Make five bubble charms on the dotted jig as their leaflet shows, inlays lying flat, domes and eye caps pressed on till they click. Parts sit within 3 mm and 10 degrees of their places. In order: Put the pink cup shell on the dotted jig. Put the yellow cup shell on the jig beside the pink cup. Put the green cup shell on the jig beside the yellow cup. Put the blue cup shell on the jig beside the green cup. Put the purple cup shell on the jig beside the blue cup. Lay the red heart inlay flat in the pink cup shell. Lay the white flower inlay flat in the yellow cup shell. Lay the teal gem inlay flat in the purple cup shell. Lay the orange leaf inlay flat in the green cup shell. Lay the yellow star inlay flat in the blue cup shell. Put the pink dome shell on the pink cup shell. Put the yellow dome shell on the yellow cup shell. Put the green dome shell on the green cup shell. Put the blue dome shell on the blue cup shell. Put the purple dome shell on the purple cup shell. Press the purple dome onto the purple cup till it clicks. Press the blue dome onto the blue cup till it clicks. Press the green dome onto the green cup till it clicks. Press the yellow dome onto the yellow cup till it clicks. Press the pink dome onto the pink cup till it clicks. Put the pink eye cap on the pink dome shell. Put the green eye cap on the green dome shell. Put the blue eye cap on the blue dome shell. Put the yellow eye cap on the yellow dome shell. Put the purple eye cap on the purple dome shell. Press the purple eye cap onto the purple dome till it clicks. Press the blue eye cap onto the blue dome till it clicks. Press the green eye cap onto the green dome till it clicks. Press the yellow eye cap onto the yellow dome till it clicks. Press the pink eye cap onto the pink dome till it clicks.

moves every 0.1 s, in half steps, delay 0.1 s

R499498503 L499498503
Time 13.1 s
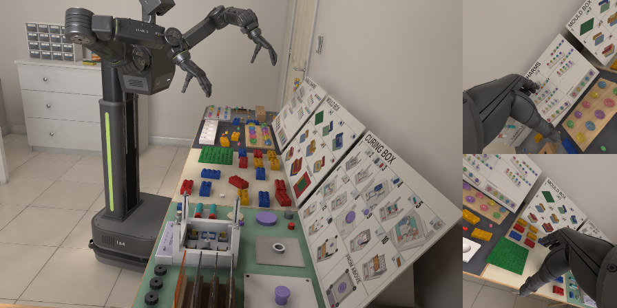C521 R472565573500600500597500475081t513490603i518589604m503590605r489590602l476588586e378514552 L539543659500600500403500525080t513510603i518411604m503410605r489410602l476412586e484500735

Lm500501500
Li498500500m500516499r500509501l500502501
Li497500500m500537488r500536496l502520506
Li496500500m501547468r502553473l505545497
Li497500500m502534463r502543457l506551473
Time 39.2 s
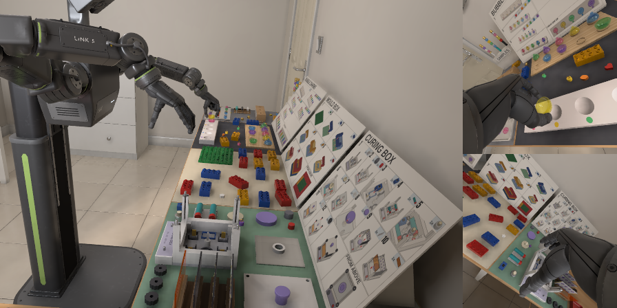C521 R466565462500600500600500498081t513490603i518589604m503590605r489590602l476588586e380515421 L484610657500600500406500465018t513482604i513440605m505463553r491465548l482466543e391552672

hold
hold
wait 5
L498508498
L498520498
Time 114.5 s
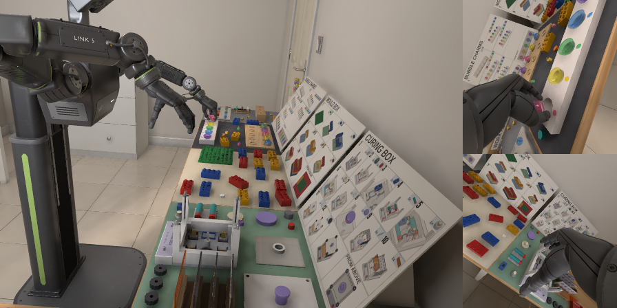C521 R466565462500600500600500498081t513490603i518589604m503590605r489590602l476588586e380514421 L483618673520596522412508547021t512483604i513436605m505464559r492466552l482467548e386550672

Lt501516500l500501502
Lt501511499i500499500m500500502
Lt500502500r500500501
Lt500494501
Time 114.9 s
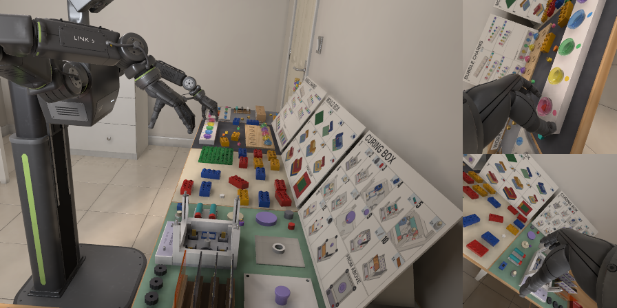C521 R466565462500600500600500498081t513490603i518589604m503590605r489590602l476588586e380514421 L483618673520596522412508547038t513498603i513431605m505464562r492466554l482468549e386550672

Lt500492501
hold
Lt500496500
hold
Lt500496500
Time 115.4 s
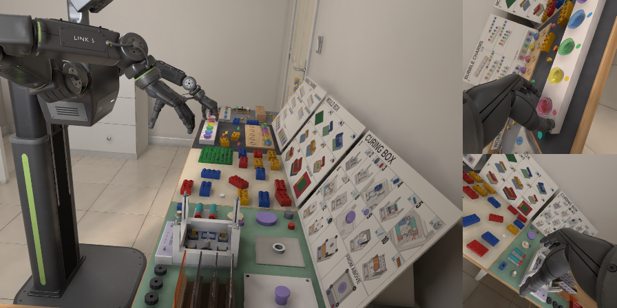C521 R466565462500600500600500498081t513490603i518589604m503590605r489590602l476588586e380514421 L483618673520596522412508547032t513492604i513431605m505464562r492466555l482468550e386550672

hold
L500496500498500500500t500496500
L500492500494500503500
L502490502489498510500t500496500
L504490501480496517500t500496500
L504492501475494522500t499500500
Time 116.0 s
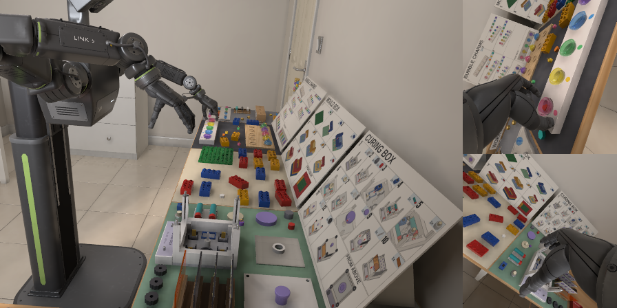C521 R466565462500600500600500498081t513490603i518589604m503590605r489590602l476588586e380514421 L483617673519596520412508546029t513489604i513431605m505464562r492466555l482468550e387550672

L506496501471494524500t500502500
L504498501473496522500
L504500501478496519500
L502504500486498512500
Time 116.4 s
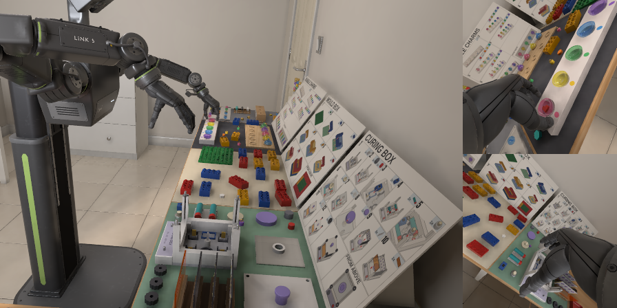C521 R466565462500600500600500498081t513490603i518589604m503590605r489590602l476588586e380514421 L484617673506600507410503543029t513490604i513431605m505464562r492466555l482468550e392550672

L500508500
L498510500
hold
hold
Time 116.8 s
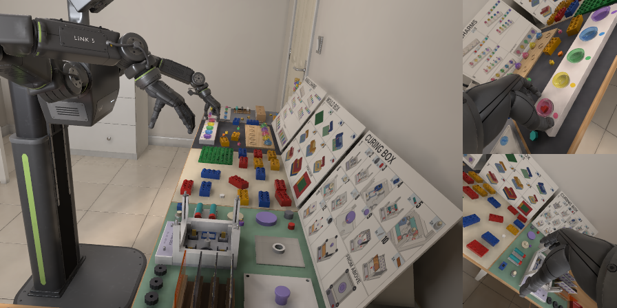C521 R466565462500600500600500498081t513490603i518589604m503590605r489590602l476588586e380514421 L484618673501600500409501542030t513490604i513431605m505464562r492466555l482468550e395550671

hold
hold
Lt500495500i500505500
hold
L498500498t500495500i500505500
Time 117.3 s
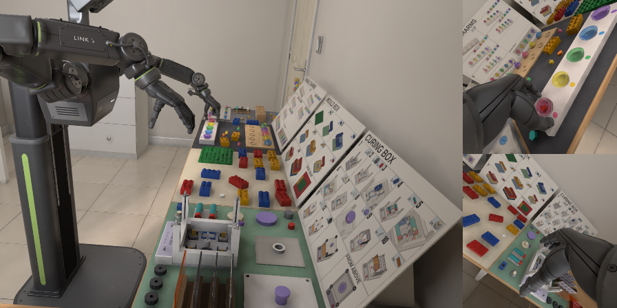C521 R466565462500600500600500498081t513490603i518589604m503590605r489590602l476588586e380514421 L484618673501600500409501542028t513490604i513434605m505464562r492466555l482468550e395550671

Lt500495500i500505500
Li500505500
Lt500495500i500504500
Li499500500
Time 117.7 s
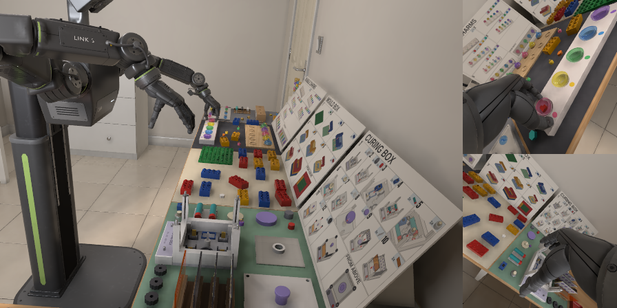C521 R466565462500600500600500498081t513490603i518589604m503590605r489590602l476588586e380514421 L484618673501600500409501542025t512489605i513439605m505464562r492466555l482468550e395550671

Lt501495500i500499500
Lt500494500
hold
Lt500494500
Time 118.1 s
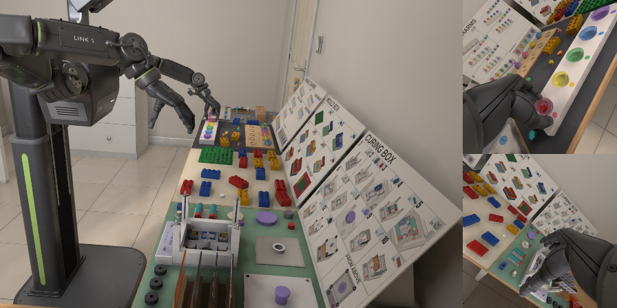C521 R466565462500600500600500498081t513490603i518589604m503590605r489590602l476588586e380514421 L484618673501600500409501542024t512487605i513438605m505464562r492466555l482468550e395550671

Lt501493500
hold
Lt501493499
Lt501492499
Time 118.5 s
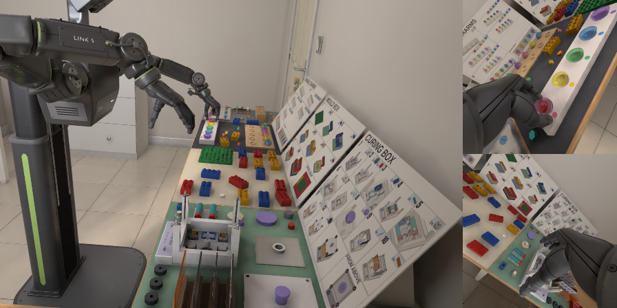C521 R466565462500600500600500498081t513490603i518589604m503590605r489590602l476588586e380514421 L484618673501600500409501542021t512485605i513438605m505464562r492466555l482468550e395550671

Lt500492499
Lt500496499i500503499
Lt501491499i501508499m500500499r500500499l501499499
Lt501489498i501510498m500500497r500500497l501499498
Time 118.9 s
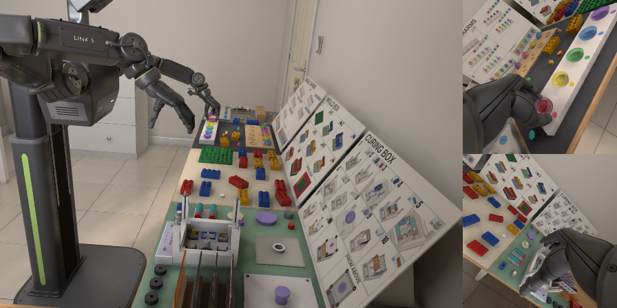C521 R466565462500600500600500498081t513490603i518589604m503590605r489590602l476588586e380514421 L484618673501600500409501542020t512483605i513438605m505464562r492466555l482468550e395550671

hold
Lm500500497l500500498
Lm500500497r500500498l500500498
Lr499500498
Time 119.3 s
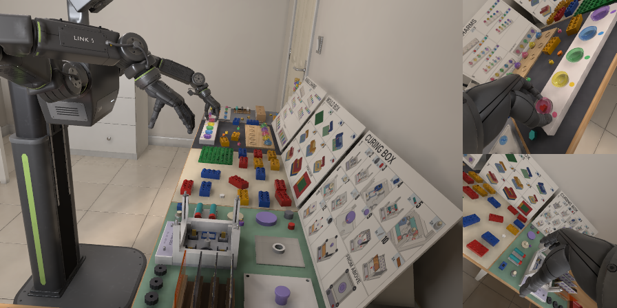C521 R466565462500600500600500498081t513490603i518589604m503590605r489590602l476588586e380514421 L484618673501600500409501542019t512483605i513440605m505464558r492466552l482467547e395550671

Lm500500497r499500498l500500498
hold
Lm500500498r500499498l500499498
hold
L500496498m500499498r500499498l500499498
L500490500
L500484500500494500500
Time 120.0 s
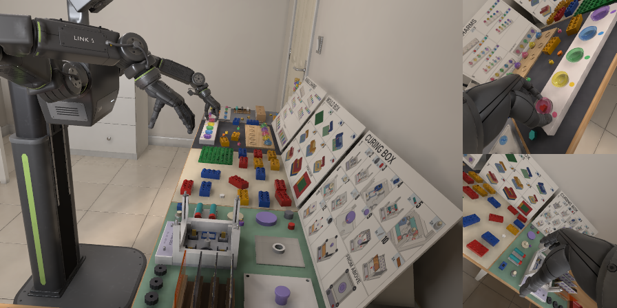C521 R466565462500600500600500498081t513490603i518589604m503590605r489590602l476588586e380514421 L484618673501600500409501542019t512483605i513440605m505463554r492465548l482466544e395550671

L498480500500486500500
L496482499500476500500
L496486499500464500500r500499499
L498490498498456500500
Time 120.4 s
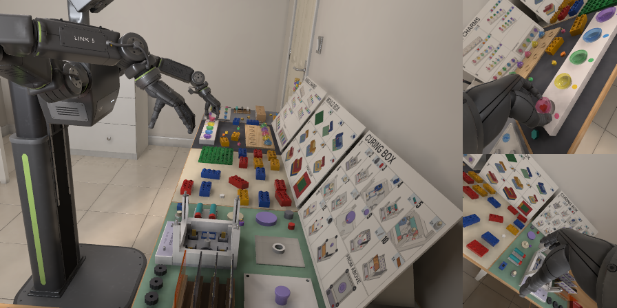C521 R466565462500600500600500498081t513490603i518589604m503590605r489590602l476588586e380514421 L484616673501600500407500537019t512482605i513440605m505463553r492465547l482465543e394550672

L500492498498452500500
L500492498500450498500
L500492498500450498500
L498492498500448498500
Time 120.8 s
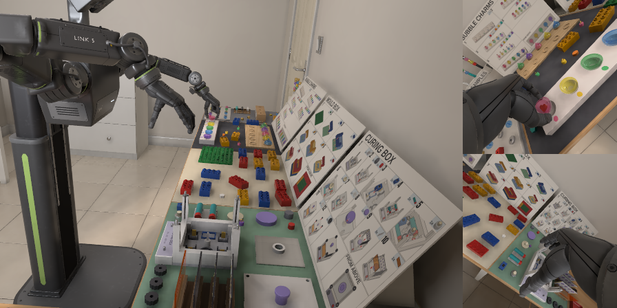C521 R466565462500600500600500498081t513490603i518589604m503590605r489590602l476588586e380514421 L484615673500600500401500514019t512482605i513440605m505463553r492464547l482465543e390550672

L498492498500448500500
L498492498500448500500
L500492500500448500500
L500494500500452498500
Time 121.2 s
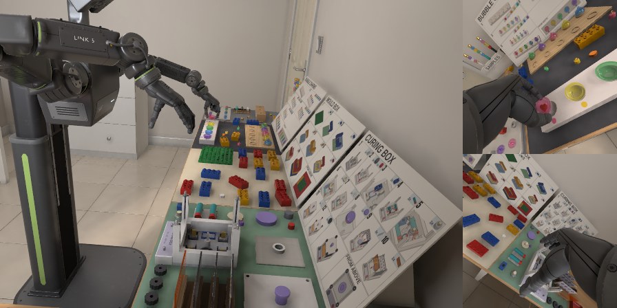C521 R466565462500600500600500498081t513490603i518589604m503590605r489590602l476588586e380514421 L484614673500600500401500487018t512482605i513440605m505463553r492464547l482465543e389550672

L500494500500460498500
L500496500500472498500
L498496500500482500500
hold
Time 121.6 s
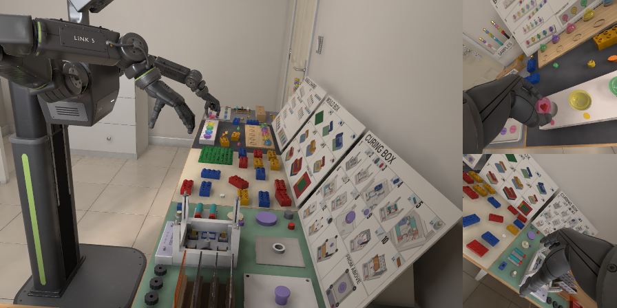C521 R466565462500600500600500498081t513490603i518589604m503590605r489590602l476588586e380514421 L484614673501600500406501465018t512482605i513440605m505463553r492464547l482465543e389550672

hold
hold
hold
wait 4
L500502498505502491500
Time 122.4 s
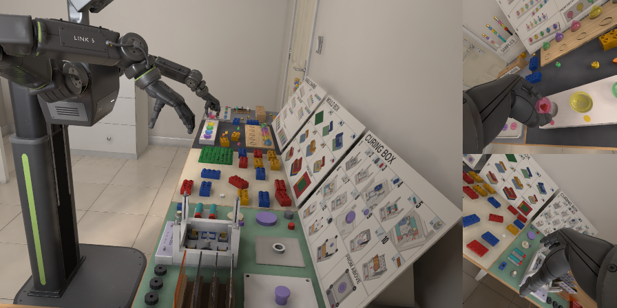C521 R466565462500600500600500498081t513490603i518589604m503590605r489590602l476588586e380514421 L484613673500600500408500462018t512482605i513440605m505463553r492464547l482465543e390550672

L500508498508504485500
L498510498510506482500
L498512498510506482500
L497514496
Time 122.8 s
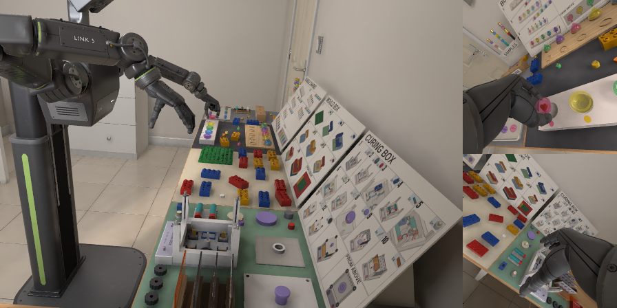C521 R466565462500600500600500498081t513490603i518589604m503590605r489590602l476588586e380514421 L484615673507600504407508464018t512482605i513440605m505463553r492464547l482465543e389550672

L497516496
L498516498501502496500
L498514498
hold
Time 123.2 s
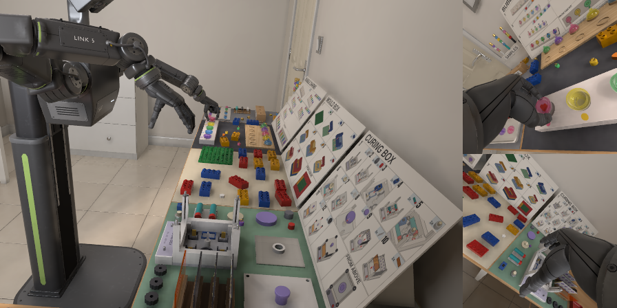C521 R466565462500600500600500498081t513490603i518589604m503590605r489590602l476588586e380514421 L485617672511599506407512465018t512482605i513440605m505463553r492464547l482465543e388550672

hold
hold
hold
Lt501493499i501507499
Lt500498500i500502500
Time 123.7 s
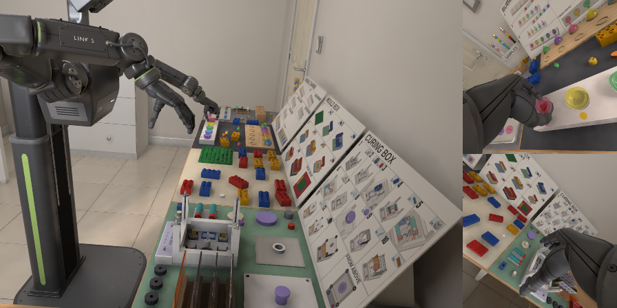C521 R466565462500600500600500498081t513490603i518589604m503590605r489590602l476588586e380514421 L484618672512599505407513466018t512482605i513439605m505463553r492464547l482465543e388550672

Lt500501500i500499500
Lt500502500i500499500
Lt500503500i500499500
Lt500504500i500499500
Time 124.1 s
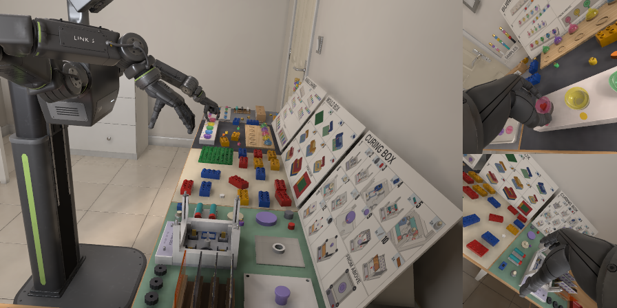C521 R466565462500600500600500498081t513490603i518589604m503590605r489590602l476588586e380514421 L485618672512599505407513466020t512482604i513437605m505463553r492464547l482465543e388550672

Lt500507500i500496500m500500501r500501501l500500501
Lt500508500i500496500m500501505r500502503l501502502
Lt501509500m500501506r500501505l501502504
Lt501509500i500499500m500501506l500501503
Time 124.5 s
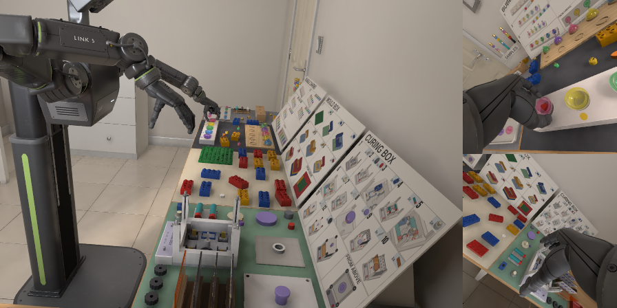C521 R466565462500600500600500498081t513490603i518589604m503590605r489590602l476588586e380514421 L485618672512599505407513466024t512485604i513433605m505463556r492466549l482467544e388550672

Lt501508501i500501500m500500504r500500502l500500502
Lt501507501i500501500m500500503r500500502l500500501
L498502500t500507501l500500501
Lr500500502l500500501
Lr500500502l500500501
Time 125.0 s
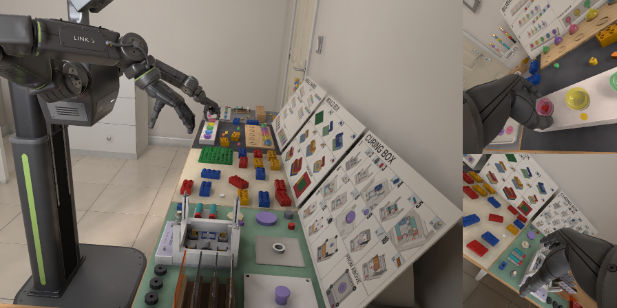C521 R466565462500600500600500498081t513490603i518589604m503590605r489590602l476588586e380514421 L485618672512599505407513466026t513488605i513433605m505464562r492466553l482467547e388550672

Ll501500501
Lt501507500r500500502l501500501
L498500500l500500501
L498490500l500500502
L496480501500502502500t500507500
L496470501499510504500
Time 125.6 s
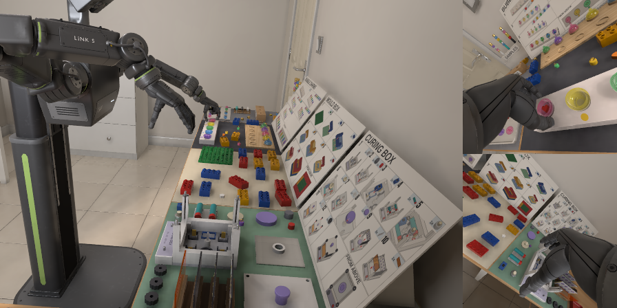C521 R466565462500600500600500498081t513490603i518589604m503590605r489590602l476588586e380514421 L485617672511599505407513466031t513492605i513433605m505464562r492466556l482467550e388550672

L498466500497520510500t500497500
L498466500496530515500t500495500
L500466500494536517500t500495500
L500468500494534515500
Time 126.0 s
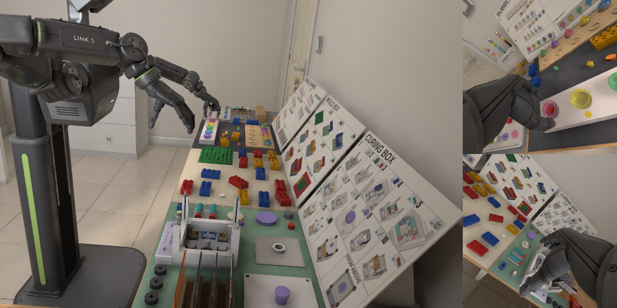C521 R466565462500600500600500498081t513490603i518589604m503590605r489590602l476588586e380514421 L484613673506600503403507475030t513491605i513433605m505464562r492466556l482467550e387549672

L498474500495528511500
L498482500497518506500
L498488498499510504500
hold
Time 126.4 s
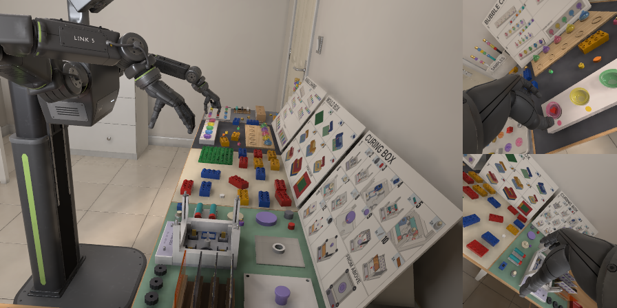C521 R466565462500600500600500498081t513490603i518589604m503590605r489590602l476588586e380514421 L484609673501600501401501489028t513489605i513433605m505464562r492466556l482467550e388549672

hold
hold
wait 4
R505504489500496500500 L498484500t500495500i500505500
R513510478500492500500 L499470494500502500500t500490500
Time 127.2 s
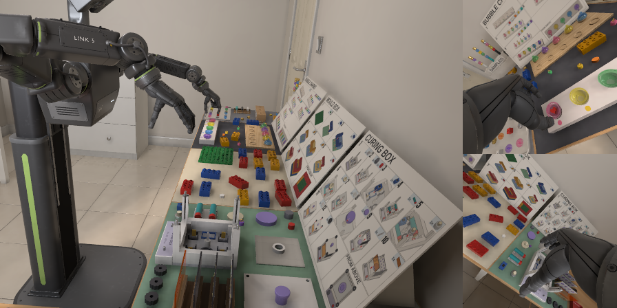C521 R466565462500600500600500498081t513490603i518589604m503590605r489590602l476588586e380514421 L484609673500600500401500490028t513489605i513433605m505464562r492466556l482467550e388549672

R526518458500486500500 L502462469500506500500t500494500i500505500
R540528438500480500500 L505462437500510500500t500496500i500505500
R553536418500474498500 L508472398500516500500i500503500
R563542404500468498500 L510480369500520500500t500493499i501507499m500500499r500500498l500500498
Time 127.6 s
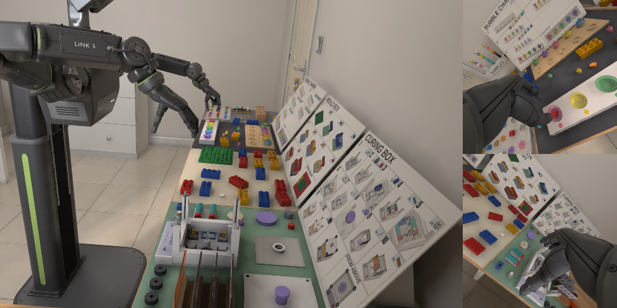C521 R470567458499600500600501504081t513490603i518589604m503590605r489590602l476588586e381518419 L484604669500600500400500492018t513482605i513439605m505464562r492466556l482467550e388549672

R570546395500464498500 L512490353500524500500t500499500i500501500m500500501r500500499l500500499
R574548393500462498500e551598477 L510494345500526500500t500495499i500505499m500499500
R573550389500462498500e555572486 L510496343498526500500t499501500i499499500m500499501r500500501l500500501
R569552389500464500500 L510498343498526498500
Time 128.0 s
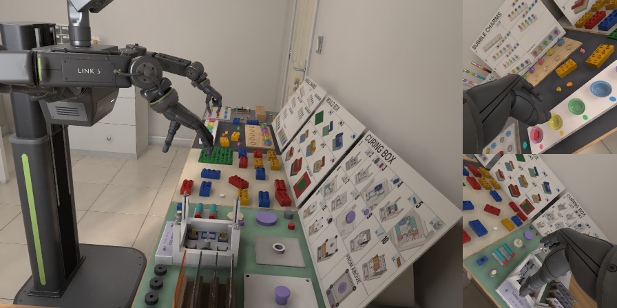C521 R482574441499600500597500524081t513490603i518589604m503590605r489590602l476588586e389534414 L487602646500600501400500505011t513477604i513444605m506463562r492466555l482467549e394549671

R566550392498466498500 L510498343498526498500
R563544402498468498500 L510498345498526498500
R556534421497474496500 L512498345498526500500e596504478
R546526441499480496500 L512498345498526500500e603502469
